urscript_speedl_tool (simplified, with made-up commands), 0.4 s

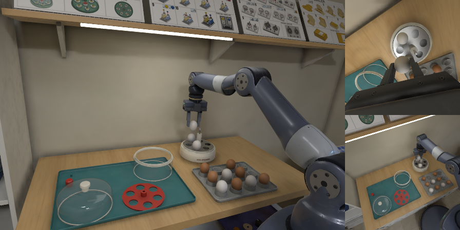R 129 358 1042, 1 100 0, 98 0 20, 41. Base. Camera 540, 2 29 96, 100 -7 0

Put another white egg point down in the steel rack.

speedl(in_tool([0.018, -0.020, 0.146, 0.00, 0.01, -0.01]), a=5)
rq_move(169)
set_base([0.000, 0.000, 0.000])
